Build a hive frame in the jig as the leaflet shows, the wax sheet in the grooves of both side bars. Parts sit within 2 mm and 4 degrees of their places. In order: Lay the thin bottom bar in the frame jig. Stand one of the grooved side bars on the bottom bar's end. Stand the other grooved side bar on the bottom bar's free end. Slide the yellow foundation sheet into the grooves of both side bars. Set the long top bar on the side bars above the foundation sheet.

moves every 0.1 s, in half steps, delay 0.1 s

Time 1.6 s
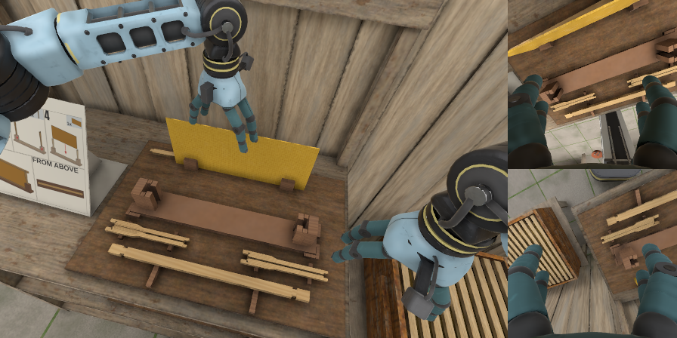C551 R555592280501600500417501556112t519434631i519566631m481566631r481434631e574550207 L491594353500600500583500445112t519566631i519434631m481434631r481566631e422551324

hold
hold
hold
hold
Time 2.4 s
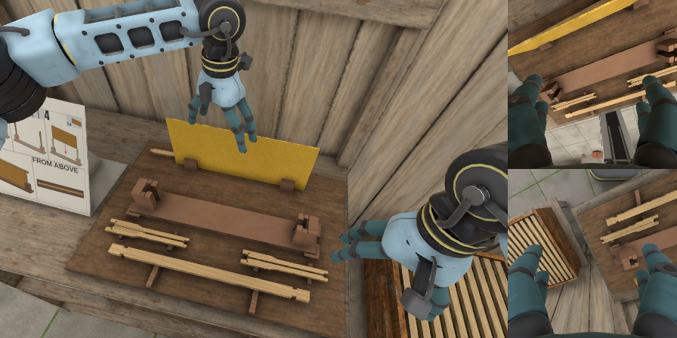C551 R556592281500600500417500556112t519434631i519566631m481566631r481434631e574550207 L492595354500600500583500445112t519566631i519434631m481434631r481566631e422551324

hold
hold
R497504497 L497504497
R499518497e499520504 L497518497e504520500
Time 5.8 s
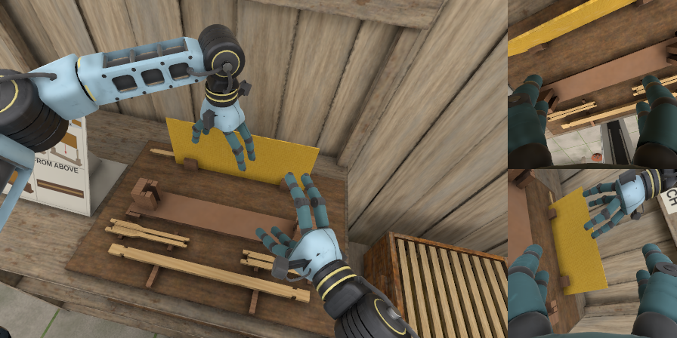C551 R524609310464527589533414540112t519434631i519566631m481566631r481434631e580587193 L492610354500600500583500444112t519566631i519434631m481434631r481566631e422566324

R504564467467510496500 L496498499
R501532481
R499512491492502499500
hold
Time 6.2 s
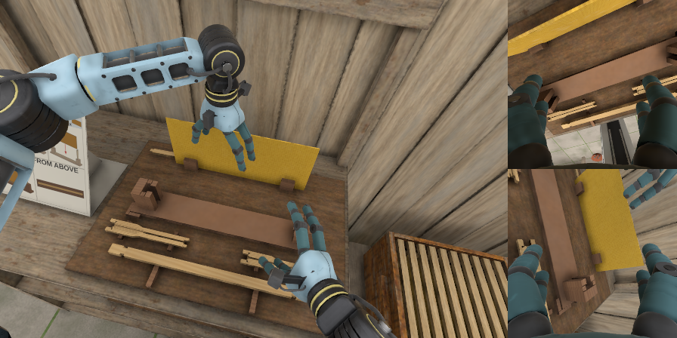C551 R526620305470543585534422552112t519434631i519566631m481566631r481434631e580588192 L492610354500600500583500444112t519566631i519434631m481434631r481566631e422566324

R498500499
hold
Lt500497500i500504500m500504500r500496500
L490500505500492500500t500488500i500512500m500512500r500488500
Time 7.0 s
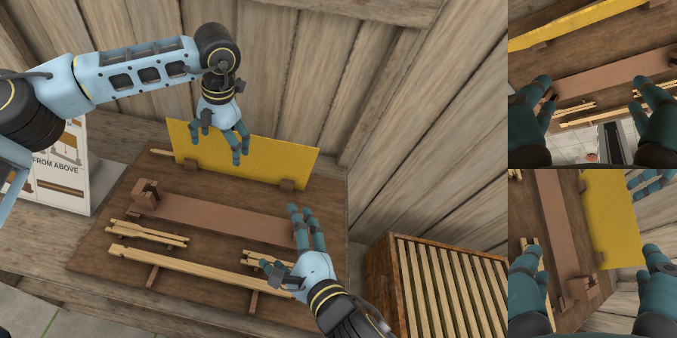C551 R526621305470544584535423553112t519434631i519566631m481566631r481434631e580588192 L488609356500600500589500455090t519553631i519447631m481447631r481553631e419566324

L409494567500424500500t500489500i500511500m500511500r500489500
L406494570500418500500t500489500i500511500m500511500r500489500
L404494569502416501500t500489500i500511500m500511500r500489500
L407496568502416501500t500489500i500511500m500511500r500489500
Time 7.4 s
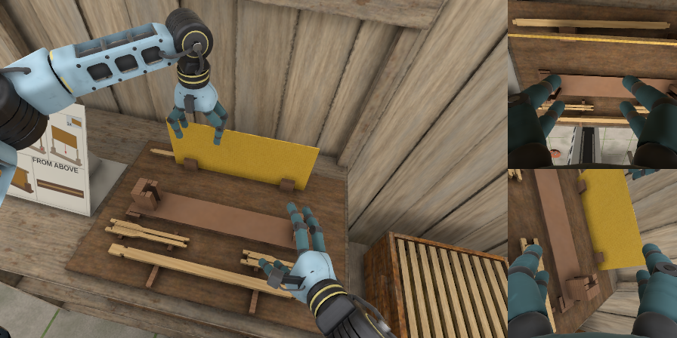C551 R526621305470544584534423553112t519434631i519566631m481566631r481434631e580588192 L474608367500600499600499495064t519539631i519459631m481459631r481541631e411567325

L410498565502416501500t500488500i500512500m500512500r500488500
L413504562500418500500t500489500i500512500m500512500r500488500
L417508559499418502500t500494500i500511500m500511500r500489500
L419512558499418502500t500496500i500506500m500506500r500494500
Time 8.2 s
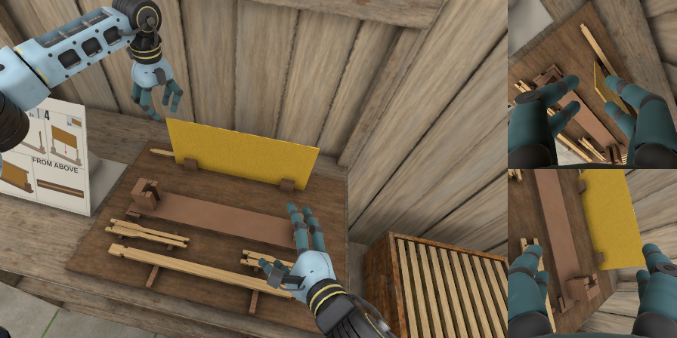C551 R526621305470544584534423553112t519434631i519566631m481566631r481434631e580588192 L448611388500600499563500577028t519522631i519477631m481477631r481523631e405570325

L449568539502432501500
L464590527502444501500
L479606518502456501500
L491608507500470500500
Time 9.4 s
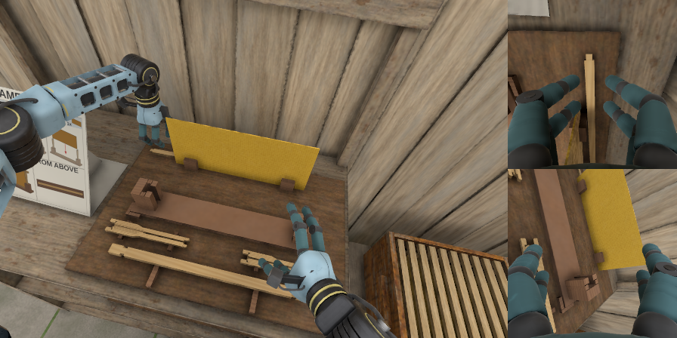C551 R526621305470544584534423553112t519434631i519566631m481566631r481434631e580588192 L440648395500600499520501598028t519522631i519478632m481478632r481523632e404584327

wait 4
L500496496
hold
hold
hold
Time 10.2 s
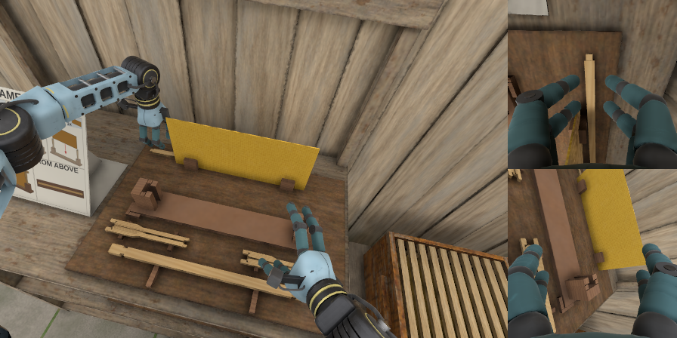C551 R526621305470544584534423553112t519434631i519566631m481566631r481434631e580588192 L440648395500600500520500598028t519522631i519478632m481478632r481523632e404584327

L505508493500498500500t500499500i500501500m500501500r500499500
L510522491500496500500
L515540488
L519552488502496501500
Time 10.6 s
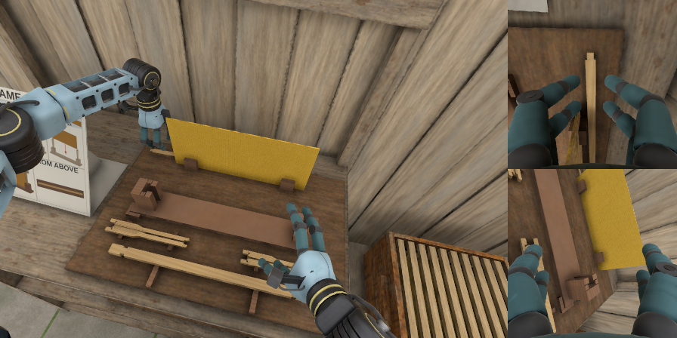C551 R526621305470544584534423553112t519434631i519566631m481566631r481434631e580588192 L441651394500600500519500598027t519522631i519478631m481478631r481522631e404585327

L519554490
L516550491
L509538493500498500500
L504526495
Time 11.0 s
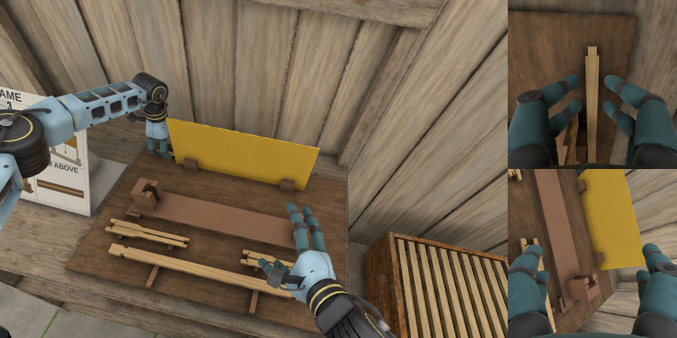C551 R526621305470544584534423553112t519434631i519566631m481566631r481434631e580588192 L444660393500600500518500598027t519521631i519478631m481478631r481522631e406589328

L501514496
hold
hold
hold
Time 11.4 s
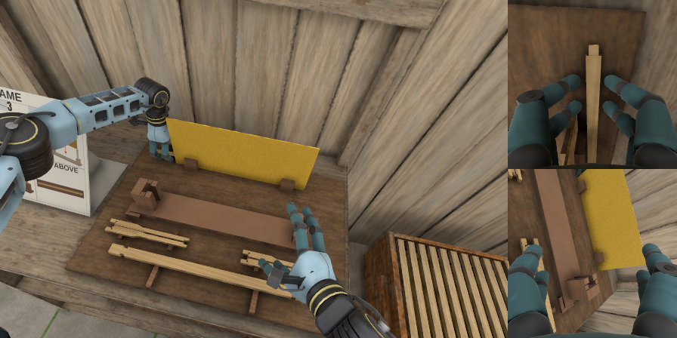C551 R526621305470544584534422553112t519434631i519566631m481566631r481434631e580588192 L444661393500600500517500599026t519521631i519479631m481479631r481522631e407589328

Lt500494500i500506500m500506500r500494500
hold
Lt500494500
Lt500494500i500506500m500506500r500494500
Lt500494500i500506500m500506500r500494500
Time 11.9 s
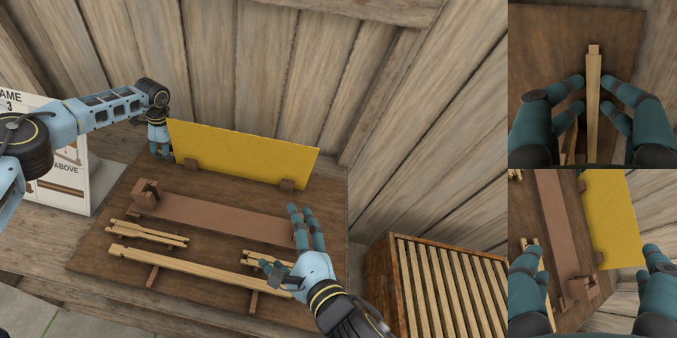C551 R526621305470544584534422553112t519434631i519566631m481566631r481434631e580588192 L444661393500600500517500599016t519516631i519484631m481483631r481517631e407589328

Lt500496500i500506500m500506500r500494500
Lt500498499i500503499m500502499r500498499
Lt500495498i500508497m500507497r500494497
Lt500491496i500512495m500512495r500489495
Lt500489496i500516494m500515494r500486494
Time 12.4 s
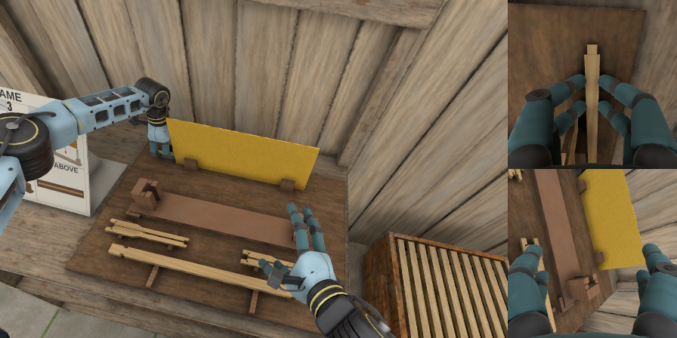C551 R526621305470544584534422553112t519434631i519566631m481566631r481434631e580588192 L444661393500600500517500598012t519514632i519485632m481485632r481514632e407589328

Lt500490496i500515494
L498500499
L498498499
L498492499
L496486499
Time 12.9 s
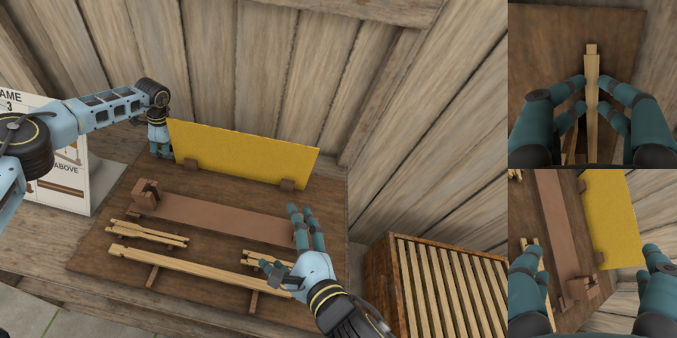C551 R526621305470544584534423553112t519434631i519566631m481566631r481434631e580588192 L444661393499600500517500598011t519513631i519486632m481486631r481513631e407589328

L496474500
L494462500
L491452501
L491448501
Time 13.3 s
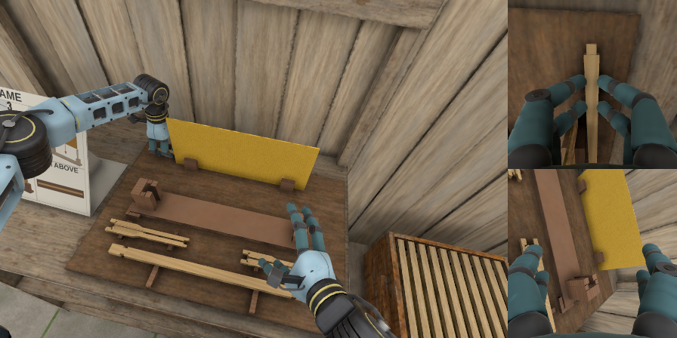C551 R526621305470544584534422553112t519434631i519566631m481566631r481434631e580588192 L444657393500600500517500599011t519513631i519486632m481486631r481513631e406587328

L491454501
L494462500
hold
hold
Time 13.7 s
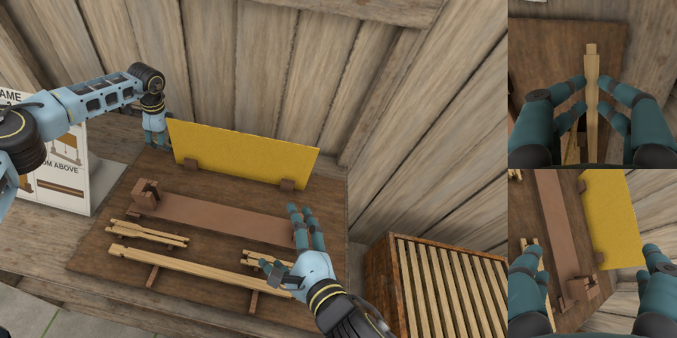C551 R526621305470544584534423553112t519434631i519566631m481566631r481434631e580588192 L442650394500600500517500598011t519513631i519486632m481486631r481513631e405585327

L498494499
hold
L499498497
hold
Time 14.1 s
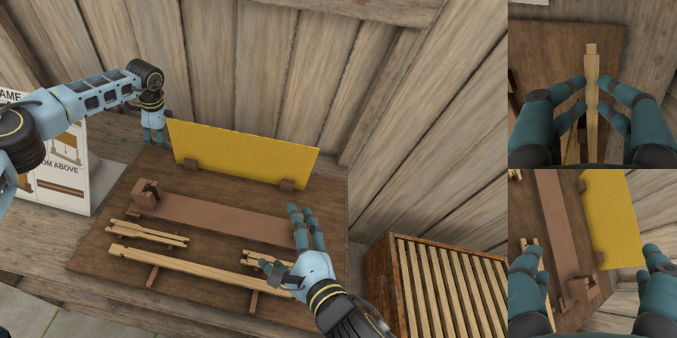C551 R526621305470544584534423553112t519434631i519566631m481566631r481434631e580588192 L442649394500600500517500598011t519513631i519486632m481486631r481513631e405585327

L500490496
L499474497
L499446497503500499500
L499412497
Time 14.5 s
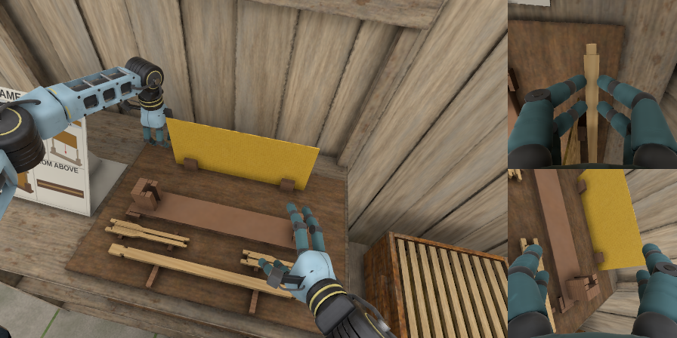C551 R526621305470544584534423553112t519434631i519566631m481566631r481434631e580588192 L442646394500600500517500598000t519508629i519492629m481492629r481508629e404583327

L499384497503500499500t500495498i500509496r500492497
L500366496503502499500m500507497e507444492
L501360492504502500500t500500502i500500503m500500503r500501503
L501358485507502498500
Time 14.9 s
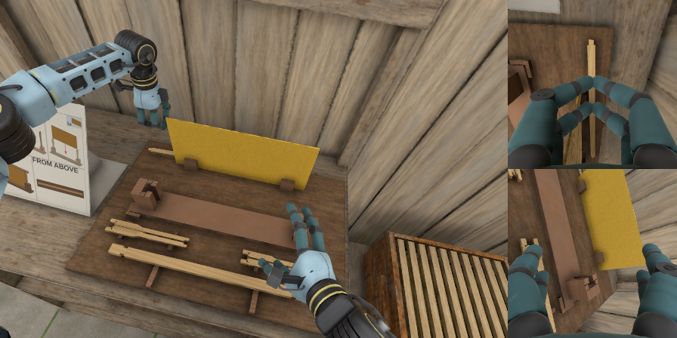C551 R526621305470544584534422553112t519434631i519566631m481566631r481434631e580588192 L442627394501600502518498598000t519507629i519494629m481494629r481507629e404575326

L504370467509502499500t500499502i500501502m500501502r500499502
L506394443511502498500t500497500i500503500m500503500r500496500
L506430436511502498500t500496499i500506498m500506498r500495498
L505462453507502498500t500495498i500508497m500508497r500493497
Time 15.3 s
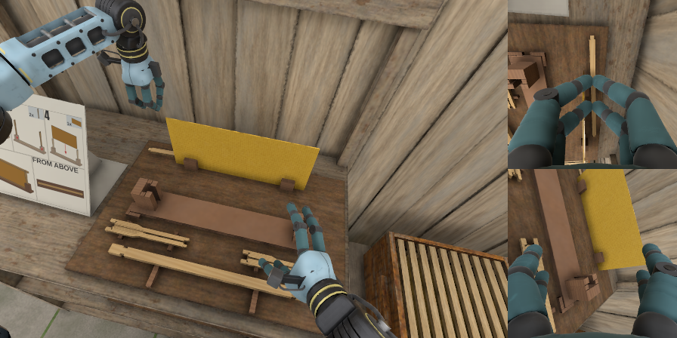C551 R526621305470544584534423553112t519434631i519566631m481566631r481434631e580588192 L443608388502600508519492598000t519507631i519494632m481494632r481507631e397568323

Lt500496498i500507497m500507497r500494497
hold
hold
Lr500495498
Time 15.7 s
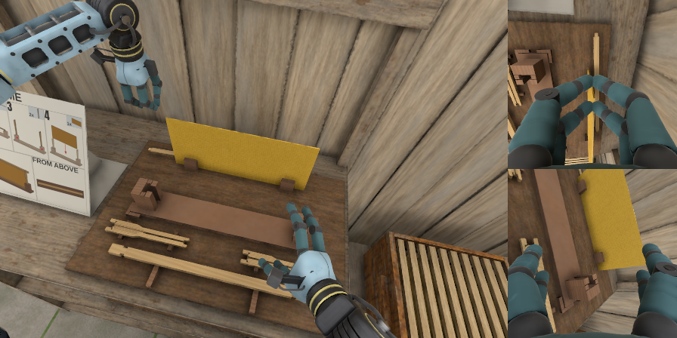C551 R526621305470544584534423553112t519434631i519566631m481566631r481434631e580588192 L444607385502600509519490598000t519506631i519494631m481494631r481507631e394567322

Li500505498m500505498
L496502499t500498499i500504498m500504498r500496498
L493516508496498500500t500504499i500497499m500497499r500503499
L488536521491496501500t500512500i500488500m500488500r500512500
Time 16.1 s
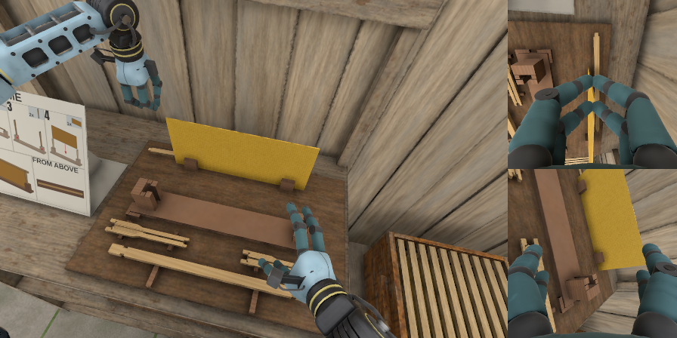C551 R526621305470544584534422553112t519434631i519566631m481566631r481434631e580588192 L443607385502600509519491598000t519507631i519494631m481494631r481507631e394567322

L483560534486494503500t500515500i500484500m500484500r500515500
L481580540486494503500
L485598535489494502500
L492608527t500502500
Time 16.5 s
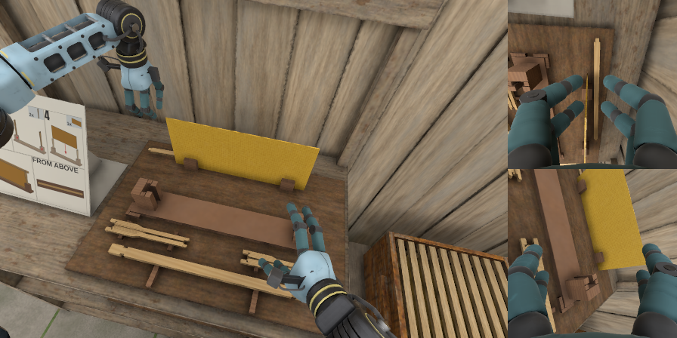C551 R526621305470544584534423553112t519434631i519566631m481566631r481434631e580588192 L441619391500600501516499599026t519522631i519479631m481479631r481521631e401572325

L497612520i500499500m500499500r500501500
L501610513t500499500
L504604508
L508598501
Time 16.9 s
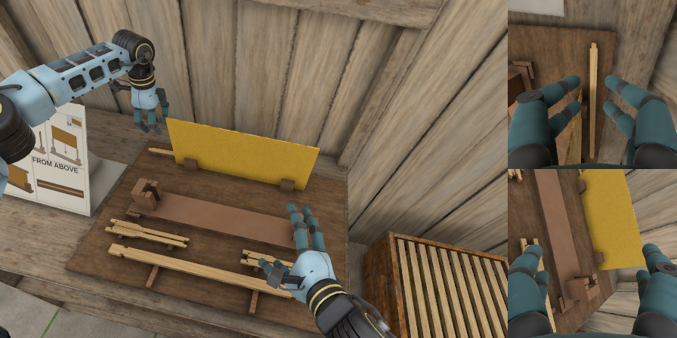C551 R526621305470544584534423553112t519434631i519566631m481566631r481434631e580588192 L441637394500600499515500599027t519522631i519478631m481478631r481522631e404580327

L510592497
L510586495
L510576495
L512566496
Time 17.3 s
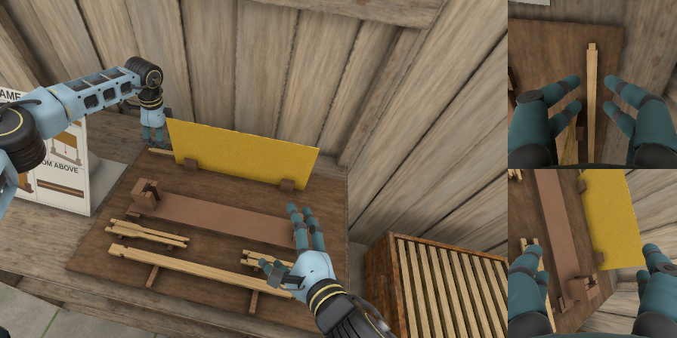C551 R526621305470544584534423553112t519434631i519566631m481566631r481434631e580588192 L442651394500600500515500599027t519521631i519478631m481478631r481522631e406586328

L513556494
L510546495
L506534496
L503522497
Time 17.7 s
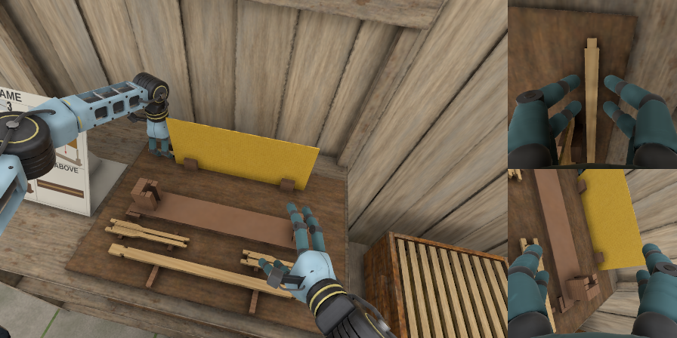C551 R526621305470544584534423553112t519434631i519566631m481566631r481434631e580588192 L444660394500600500515500599027t519521631i519478631m481478631r481522631e408590328

hold
hold
hold
hold
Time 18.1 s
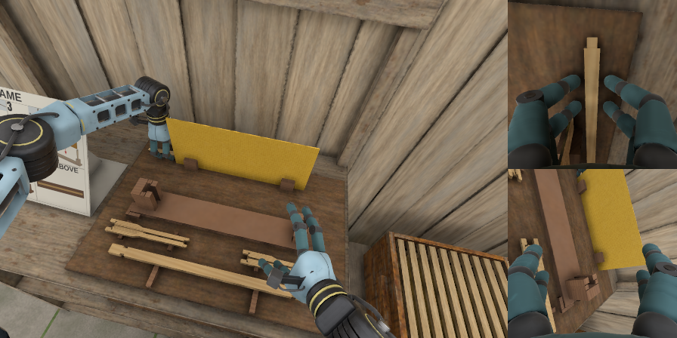C551 R526621305470544584534422553112t519434631i519566631m481566631r481434631e580588192 L444661394500600500515500599026t519521631i519478631m481478631r481522631e409590328

Lt500495500i500505500m500505500r500495500
hold
L499502497t500495500i500505500m500505500
Lt500495500i500505500m500505500r500495500
Lt500495500i500505500m500505500r500495500
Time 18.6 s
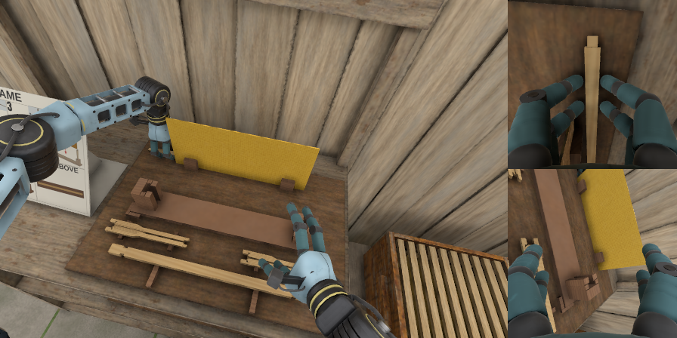C551 R526621305470544584534422553112t519434631i519566631m481566631r481434631e580588192 L445661394500600500515500599018t519516631i519482631m481482631r481518631e409590328

Lt500495500i500505500m500505500r500495500
Lt500499500i500506500m500503500r500495500
Lt500499499i500502499m500502499r500499499
Lt500496498i500507497m500507497r500495498
Lt500492497i500512495m500512495r500490496
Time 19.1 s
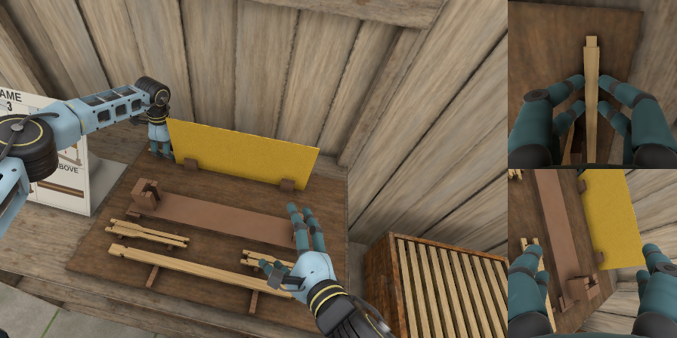C551 R526621305470544584534422553112t519434631i519566631m481566631r481434631e580588192 L444661394500600500515500599013t519513631i519484631m481484631r481514631e409590328

Lt500490496i500515494m500515494r500487494
L498498499i500513495m500514495r500487495
L499496497i500513495m500513495r500488495
L498492499t500492497
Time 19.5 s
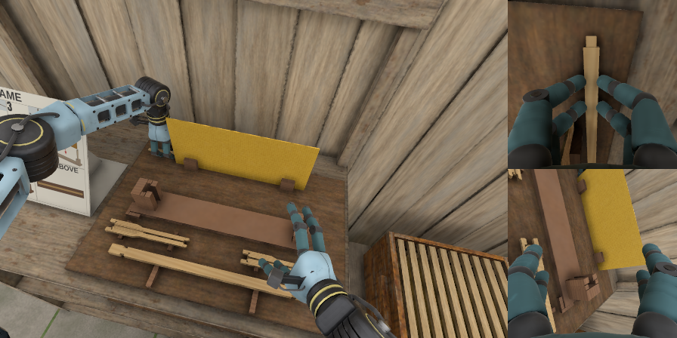C551 R526621305470544584534423553112t519434631i519566631m481566631r481434631e580588192 L444661394500600500515500599011t519512630i519485631m481485631r481513631e408590328

L496486499
L496476499
L494466498
L494456498
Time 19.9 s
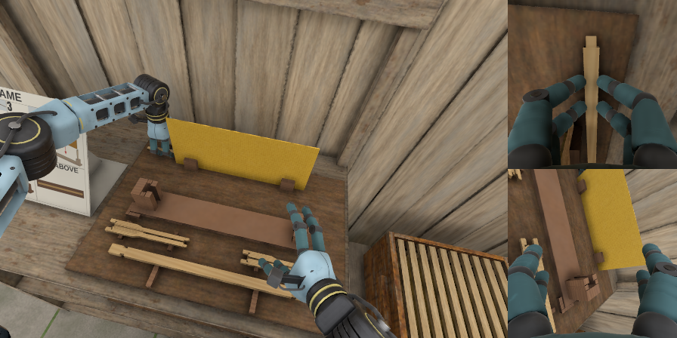C551 R526621305470544584534423553112t519434631i519566631m481566631r481434631e580588192 L444658394500600500515500599011t519512631i519485631m481485631r481513631e408589328

L492448499
L490440498
L490436498
L492432497503500499500
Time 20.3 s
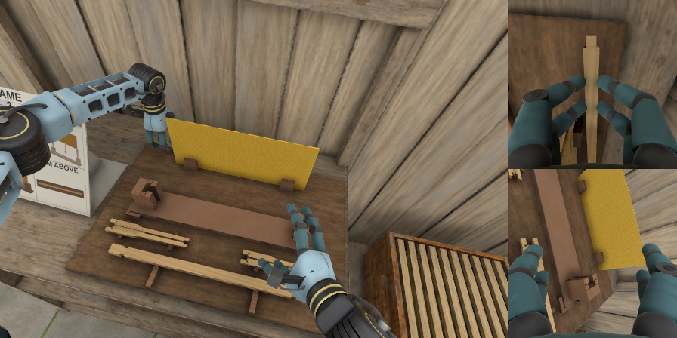C551 R526621305470544584534423553112t519434631i519566631m481566631r481434631e580588192 L443651395500600500515500599011t519512631i519485631m481485631r481513631e406586328

L495430496
L498428495503502499500e495464496
L500426496503502499500
L500426496504502500500
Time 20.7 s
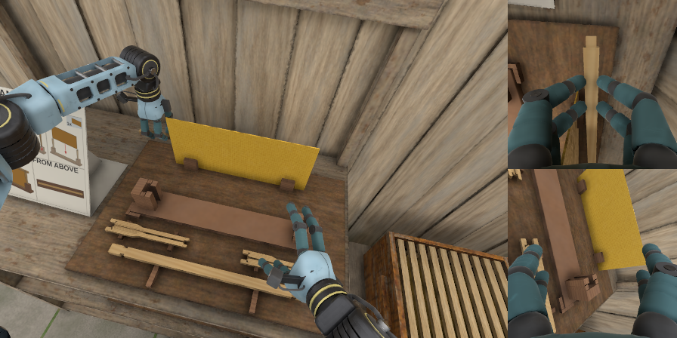C551 R526621305470544584534423553112t519434631i519566631m481566631r481434631e580588192 L442640395501600502516498599011t519512631i519485631m481485631r481513631e404581327

L500426496
L500428496
L500428496503502499500
L500428494504502500500
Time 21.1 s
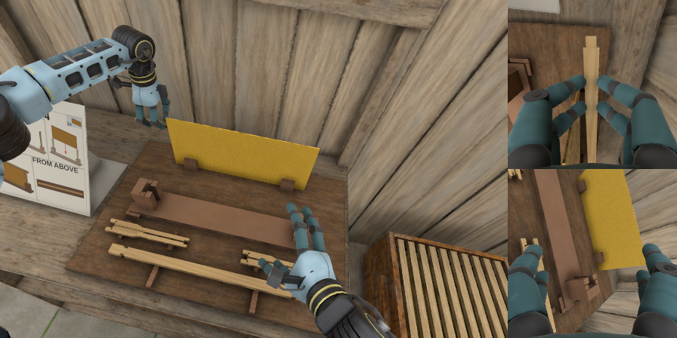C551 R526621305470544584534423553112t519434631i519566631m481566631r481434631e580588192 L442627394501600504516496599011t519512631i519485631m481485631r481513631e403575326

L501428492
L500428489504500500500
L500430489505500498500
L500436487505502498500
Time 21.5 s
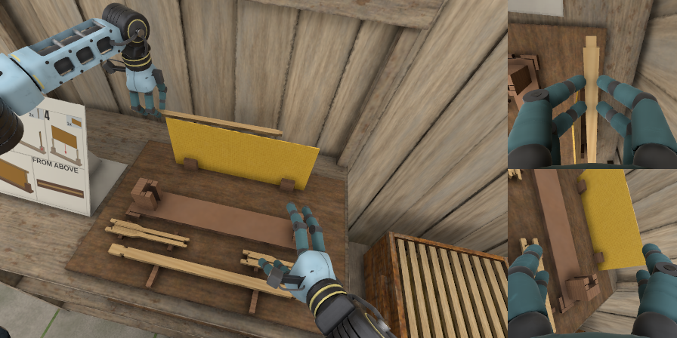C551 R526621305470544584534423553112t519434631i519566631m481566631r481434631e580588192 L442616394502600506517494598011t519512631i519485631m481485631r481513631e402571325

L500446489
L500460489
L500472494502500501500
hold
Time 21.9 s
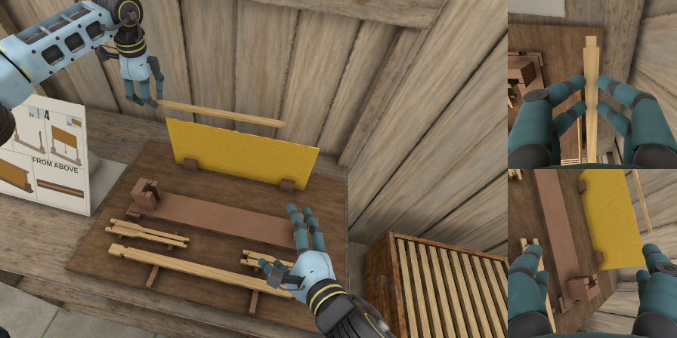C551 R526621305470544584534423553112t519434631i519566631m481566631r481434631e580588192 L442608392502600508518492598011t519512631i519485631m481485631r481513631e401568324

L500492496
hold
hold
L499498497501500498500
hold
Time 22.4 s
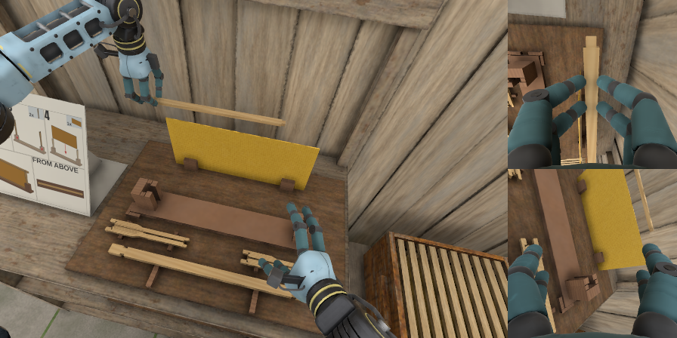C551 R526621305470544584534423553112t519434631i519566631m481566631r481434631e580588192 L442607392502600508518492598011t519512631i519485631m481485631r481513631e401568324

hold
L502498490
L503500480
L507500464503502499500
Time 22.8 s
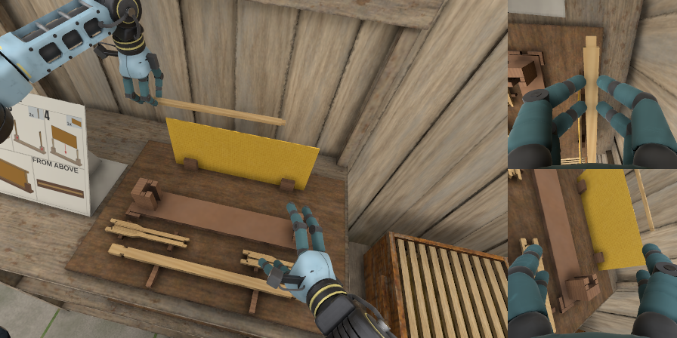C551 R526621305470544584534423553112t519434631i519566631m481566631r481434631e580588192 L443608392502600509518491598011t519512631i519485631m481485631r481513631e400568324

L509502448
L514508433505502498500
L517514419505502498500
L523524415
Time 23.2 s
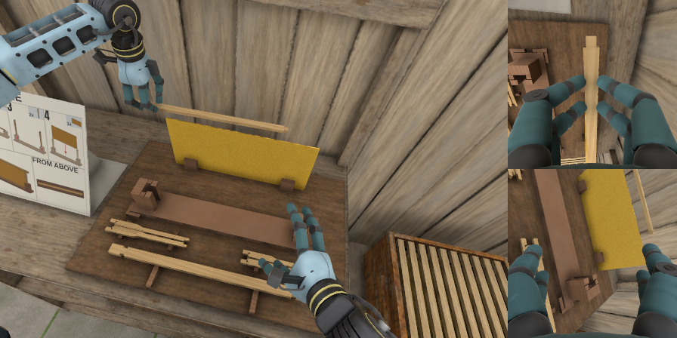C551 R526621305470544584534423553112t519434631i519566631m481566631r481434631e580588192 L444608384503599511518489598011t519512631i519485631m481485631r481513631e391569321

L526532412503502497500
L528540412503502497500
L529548415
L531552416503502499500e477510492
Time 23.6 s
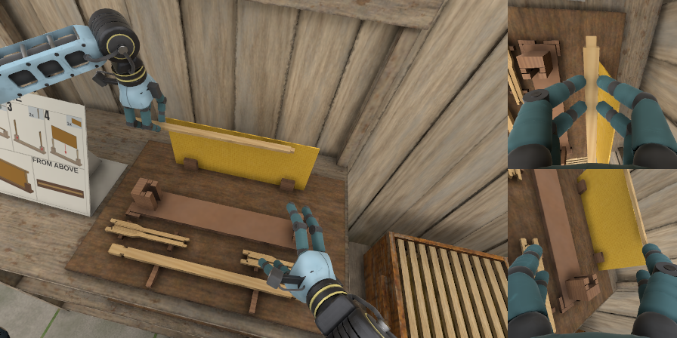C551 R526621305470544584534423553112t519434631i519566631m481566631r481434631e580588192 L449614371504599514519485597011t519512631i519485631m481485631r481513631e384571319

L531554416503502499500
L530554417503504499500
L530554419
L525556426501502498500
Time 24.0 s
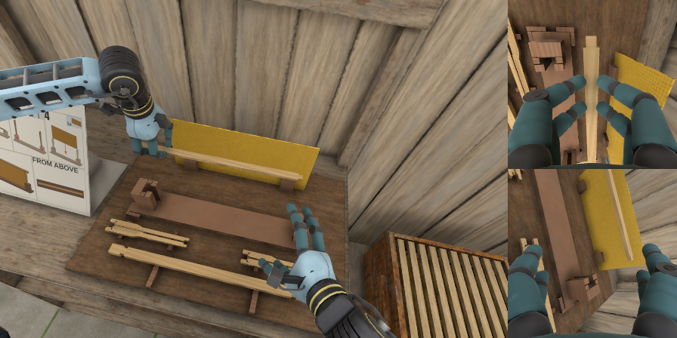C551 R526621305470544584534423553112t519434631i519566631m481566631r481434631e580588192 L454623358504599516520483596011t519512631i519485631m481485631r481513631e381573318

L523556432
L519554443
L514548452
L509538465
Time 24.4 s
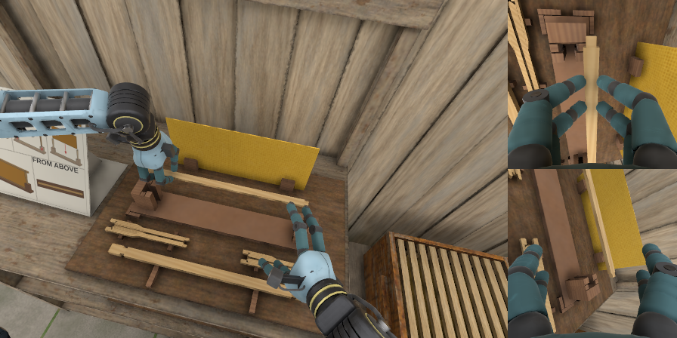C551 R526621305470544584534423553112t519434631i519566631m481566631r481434631e580588192 L458632348505598517521483596011t519512631i519485631m481485631r481513631e381575319

L505528474
L504516484
hold
hold
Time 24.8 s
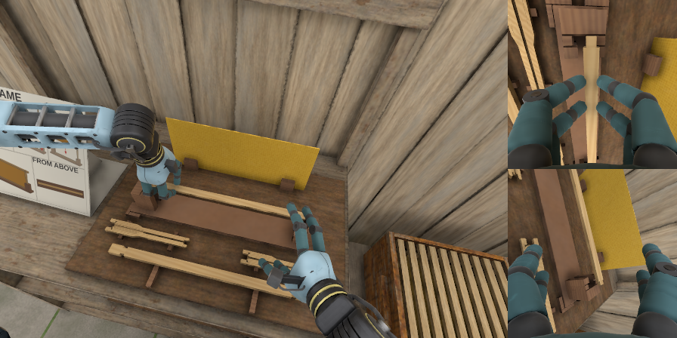C551 R526621305470544584534423553112t519434631i519566631m481566631r481434631e580588192 L459636344505599516521483596011t519512631i519485631m481485631r481513631e381576319

hold
L499508497
L497516497
L497522497
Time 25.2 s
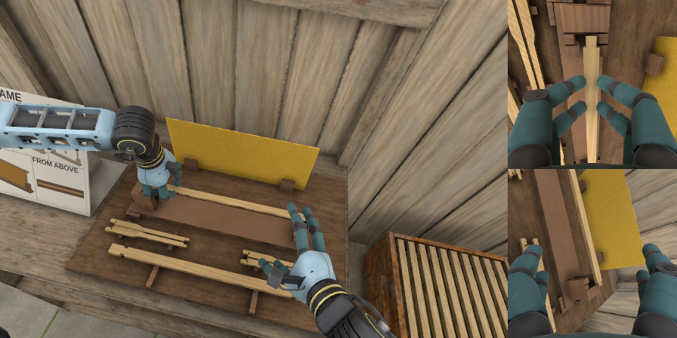C551 R526621305470544584534423553112t519434631i519566631m481566631r481434631e580588192 L459637343505599516521483596011t519512631i519485631m481485631r481513631e381576319

L499520497502502501500
L499514497
L498508493
L496504492498500499500
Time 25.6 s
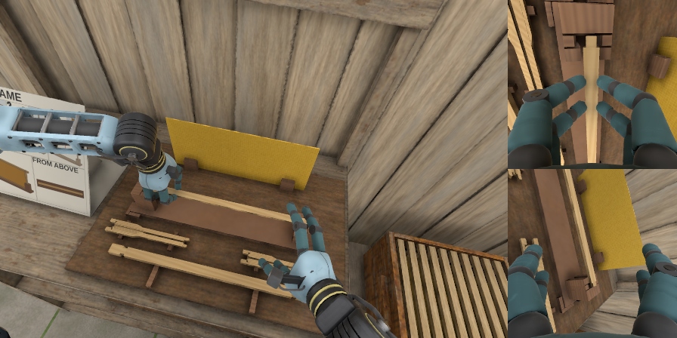C551 R526621305470544584534423553112t519434631i519566631m481566631r481434631e580588192 L459640343505598517522482596011t519512630i519485631m481485631r481513631e381577319

L496506492496500500500
L498508495489500502500
L499508497483500505500
L500506500480500503500r500487494
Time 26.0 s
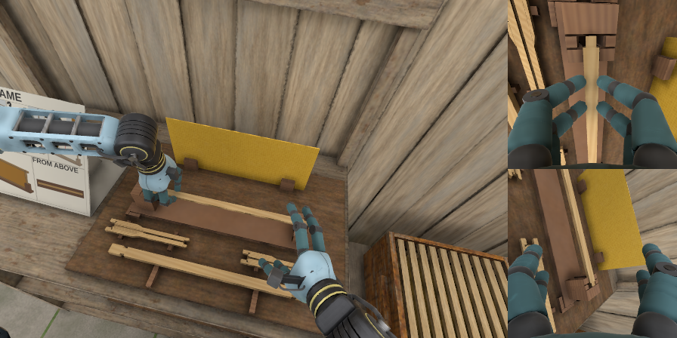C551 R526621305470544584534423553112t519434631i519566631m481566631r481434631e580588192 L458641343504599512522487597011t519512631i519485631m481486631r481513631e382577320

L502506501482500504500
L500504500487500501500
hold
hold
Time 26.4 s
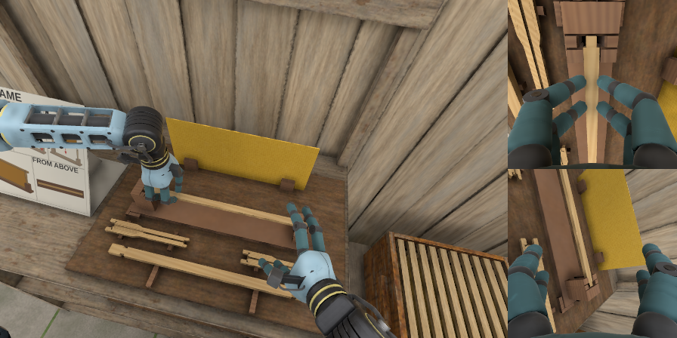C551 R526621305470544584534423553112t519434631i519566631m481566631r481434631e580588192 L458642343502600504522496598011t519512631i519485631m481486631r481513630e384578321

hold
hold
L501508498498500499500e508496503
L501520498496500500500e511496504
L500540500494500500500
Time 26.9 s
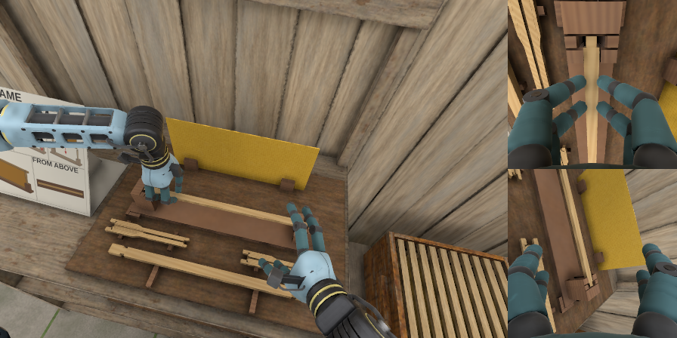C551 R526621305470544584534422553112t519434631i519566631m481566631r481434631e580588192 L459644343502600502522497598011t519512631i519485631m481486631r481513630e385577321

L498556499
L498564499
L499562497
L499548497
